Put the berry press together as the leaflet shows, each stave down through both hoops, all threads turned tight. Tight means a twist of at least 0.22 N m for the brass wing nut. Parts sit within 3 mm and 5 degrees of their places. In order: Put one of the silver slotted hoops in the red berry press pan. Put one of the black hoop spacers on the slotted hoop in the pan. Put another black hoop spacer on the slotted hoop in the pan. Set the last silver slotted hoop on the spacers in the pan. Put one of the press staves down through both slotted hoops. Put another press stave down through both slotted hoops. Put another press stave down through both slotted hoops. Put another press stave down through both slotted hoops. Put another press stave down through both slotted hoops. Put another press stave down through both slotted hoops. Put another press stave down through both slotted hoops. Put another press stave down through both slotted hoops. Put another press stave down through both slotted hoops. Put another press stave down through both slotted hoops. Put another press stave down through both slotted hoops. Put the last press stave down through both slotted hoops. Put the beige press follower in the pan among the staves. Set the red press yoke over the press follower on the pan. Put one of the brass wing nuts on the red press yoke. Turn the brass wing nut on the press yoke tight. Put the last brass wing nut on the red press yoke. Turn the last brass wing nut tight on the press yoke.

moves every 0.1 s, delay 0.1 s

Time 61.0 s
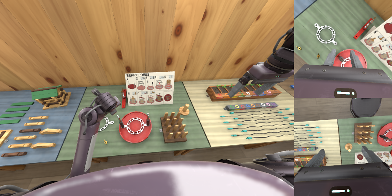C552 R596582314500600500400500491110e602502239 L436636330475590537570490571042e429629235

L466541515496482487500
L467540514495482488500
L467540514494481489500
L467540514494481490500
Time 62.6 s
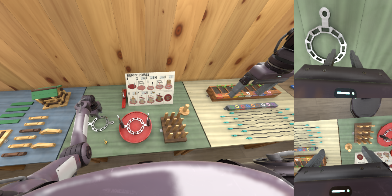C552 R596582313500600500400500491110e602502238 L397689348501600500495500600042e422619263

hold
hold
L500499500
hold
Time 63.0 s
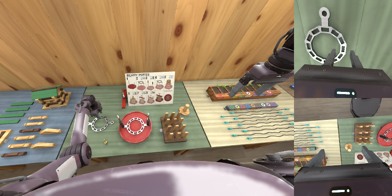C552 R596582313500600500400500491110e602502238 L397689348500600500495500600042e422619263

hold
hold
L499508499
L499516499
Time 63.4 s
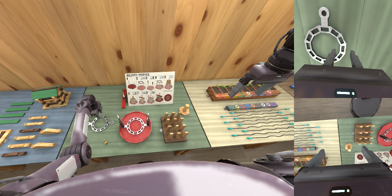C552 R596582313500600500400500491110e602502238 L397691349500600500495500600042e421619264

L499518499
L500515499
L500509498
hold
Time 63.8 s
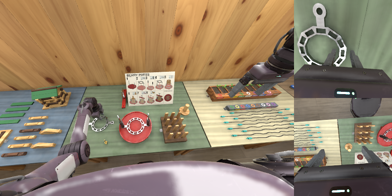C552 R596582313500600500400500491110e602502238 L397697348501600499495501600042e420618265

hold
L500499499501500501460
L500499499501500500460
L500499499500500500460
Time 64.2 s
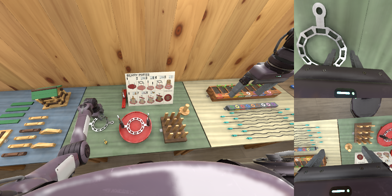C552 R596582313500600500400500491110e602502238 L397697348500600500495500600042e420618264

L500499499500500500462
hold
hold
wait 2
Le492495505
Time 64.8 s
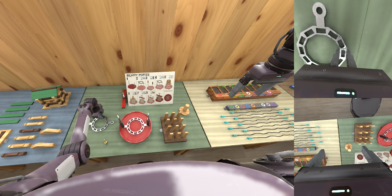C552 R596582313500600500400500491110e602502238 L397697348500600500495500600018e420618264

Le486493507
Le486492508
L499500499e487491508
Le487489510
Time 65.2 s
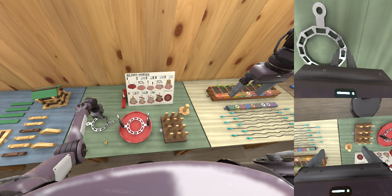C552 R596582313500600500400500491110e602502238 L397697349500600500495500600018e415615266

Le487488510
Le488488510
Le489487511
Le490486512
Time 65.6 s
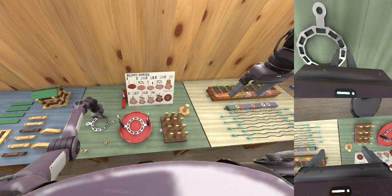C552 R596582314500600500400500491110e602502238 L397697349500600501495499600018e410612269

Le491486512
Le492486512
Le494486512
Le495486512
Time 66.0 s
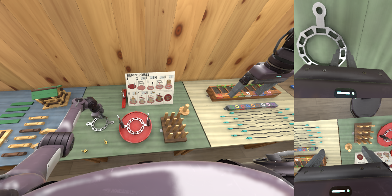C552 R596582314500600500400500491110e602502238 L397697349500600501495499600018e406606273

Le497486513
Le498487512
Le499487512
Le501488512
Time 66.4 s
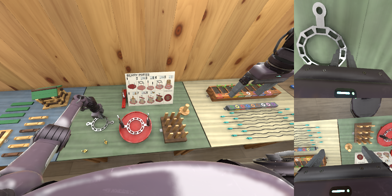C552 R596582314500600500400500491110e602502238 L397697349500600501495499600018e403600278

Le502489511
Le503489511
hold
Le504491510
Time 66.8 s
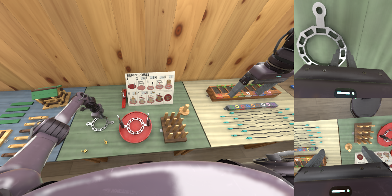C552 R596582314500600500400500491110e602502238 L397697349500600500495500600018e403596280

hold
Le505491510
hold
L500495498e499491507
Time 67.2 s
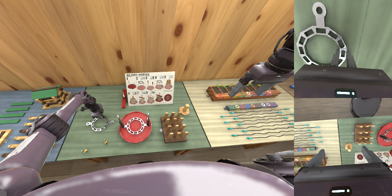C552 R596582313500600500400500491110e602502238 L397697349500600501495500600018e403593283

L500485498
L500472498
L500460498
L501453498
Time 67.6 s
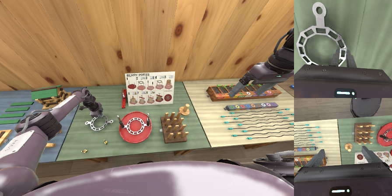C552 R596582313500600500400500491110e603502237 L397691348500600501495499600018e397588281

L503449498
L504448498e486478499
L506447499e488473502
L508448498e491471505
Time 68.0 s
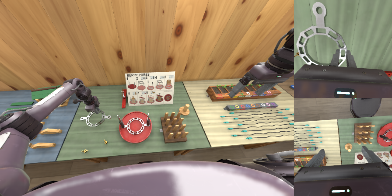C552 R596582313500600500400500491110e603502238 L398670349500600501495499600018e387580278

L511448498e494469506
L515450497e496464507
L520455496e499460508
L527464495e504466510
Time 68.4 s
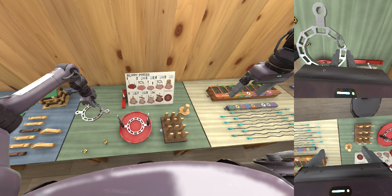C552 R596582313500600500400500491110e603501238 L403648348500600501495499600018e383566278

L534477495e508475512
L541490494e512480513
L547495494499499500500e516483516
L551496494e522481519
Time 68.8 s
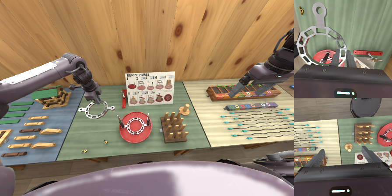C552 R596583313500600500400500491110e603502238 L417638346500600501495499600018e384554282

L552497493e525479519
L551496493e527478518
L551496492e530481518
L551497492e530490517
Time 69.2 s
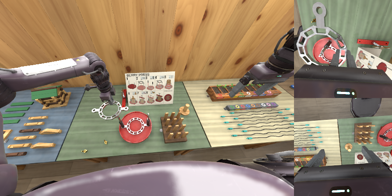C552 R596582313500600500400500491110e602501238 L439636343500600500494500600018e394545289

L551497493e534492517
L548498493e534493515
L541500494e531499513
L531505495500499499500e524504510
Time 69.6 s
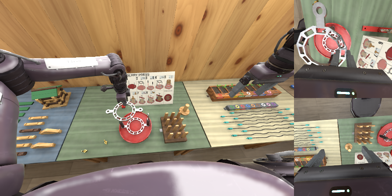C552 R596582313500600500400500491110e602501238 L462635340499600500494500600018e408540296

L517510496
L505511497
L500506499
hold
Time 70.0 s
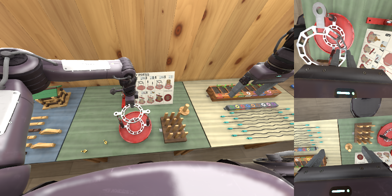C552 R596582313500600500400500491110e602501238 L471639339500600500493500600018e414542298

hold
hold
hold
hold
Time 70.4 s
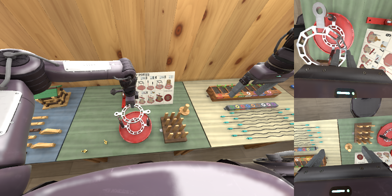C552 R596582313500600500400500491110e602501238 L471640339500600500493500600018e415542299

L498499497
hold
hold
hold
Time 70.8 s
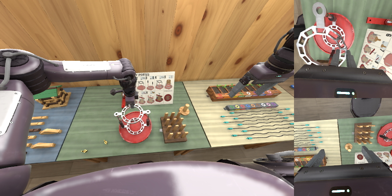C552 R596582313500600500400500491110e602501238 L471640339500600500493500600018e414542299

hold
L500504499
L500510500
L499512499
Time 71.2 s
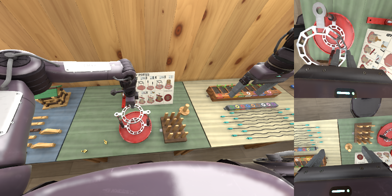C552 R596582313500600500400500491110e602502238 L471641339500600500493500600018e415543299

L499511499
L499512499
L499512499
L499512498
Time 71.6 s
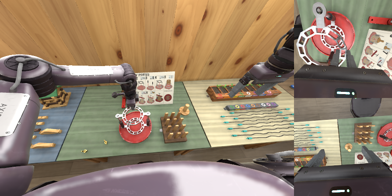C552 R596582313500600500400500491110e602501238 L471647339500600500493500600018e416546299

L499510498
L499505498
hold
hold
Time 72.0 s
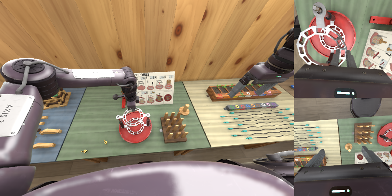C552 R596582313500600500400500491110e602501238 L471651339500600500493500600018e416549300

L499499499
L499501499
L499509499
L499519499
L499523498
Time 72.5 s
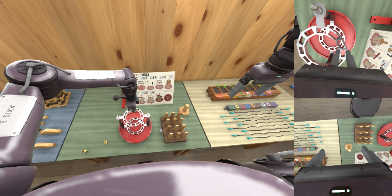C552 R596582313500600500400500491110e602502238 L471654339500600500493500600018e417550300

L499522498
L499517499
L500512499
L499509498
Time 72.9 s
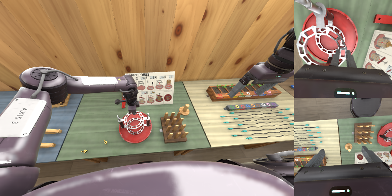C552 R596582313500600500400500491110e602501238 L471663339500600500493500600018e419556301

L499508498
L499505499
hold
hold
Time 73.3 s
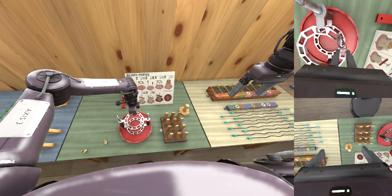C552 R596582313500600500400500491110e602502238 L471666339500600500493500600018e419558301

L499500498501501500516
hold
hold
hold
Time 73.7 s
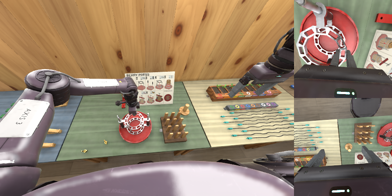C552 R596582313500600500400500491110e602501238 L471666339500600500494500600022e419558301

hold
hold
L499497499
L499489499e502492502
L498478499
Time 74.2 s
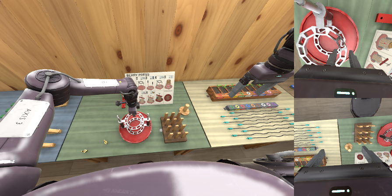C552 R596582313500600500400500491110e602501238 L471666339500600501494499600034e419558301

L495467497
L491460493
L481459486
L470462480
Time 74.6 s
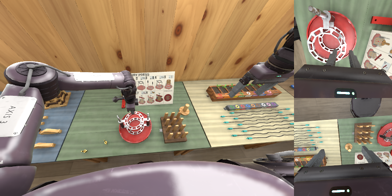C552 R596582313500600500400500491110e602501237 L468651337500600501494499600034e411547298

L462472474e461480479
L457483471e462485476
L458492472
L463497475
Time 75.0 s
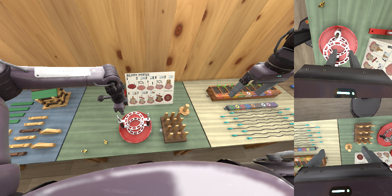C552 R596582313500600500400500491110e602501238 L454641328500600501494499600034e397541290

L469501478
L472502480
L466503477
L459504472
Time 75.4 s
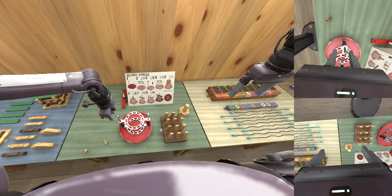C552 R596582313500600500400500491110e602501238 L440640319500600501494499600034e384541280

L456506470e471504460
L457507471
L466508477
L477508484
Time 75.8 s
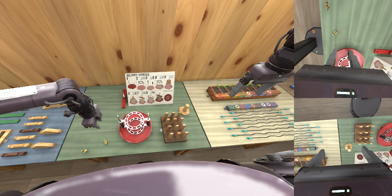C552 R596582313500600500400500491110e603502238 L420643306501600501494499600034e369545259

L489505491
L497501497
hold
hold
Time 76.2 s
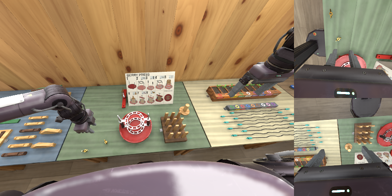C552 R596582314500600500400500491110e603501239 L416645303500600501494499600034e368546255

hold
hold
hold
R501500498
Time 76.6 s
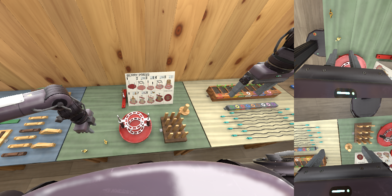C552 R596582314500600500400500491110e602501238 L416645303500600501494499600034e368546255

R502502498501500501500
R504503497501500503500
R505504495502501504500
R506506495502501505500
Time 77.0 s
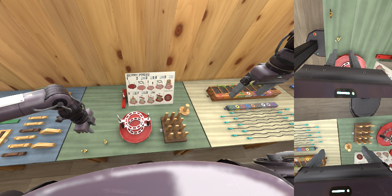C552 R597583313498600501400498491110e604503237 L416645303500600501494499600034e368546255

R505509494502500505500e512514494
R504511494502500506500e515519493
R503513495503499507500e515521492
R501516496503499508500e515523493
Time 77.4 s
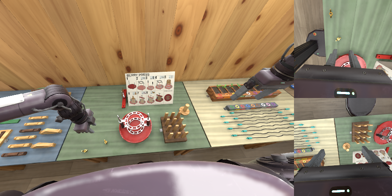C552 R599587311490599504401490492110e609509233 L416645303500600501494499600034e368546255

R498519496503498509500e516526494
R494521497503496510500e517530496
R489522499503495510500e516532499
R484524501504493510500e515535502
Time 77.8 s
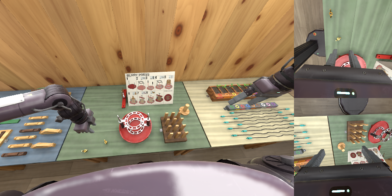C552 R599595310476597508404477487110e616521229 L415645303500600501494499600034e367546256

R478524504504491510500e514536506
R472524506504490510500e512536511
R467523507504489510500e510536515
R463521508504486509500e508534521
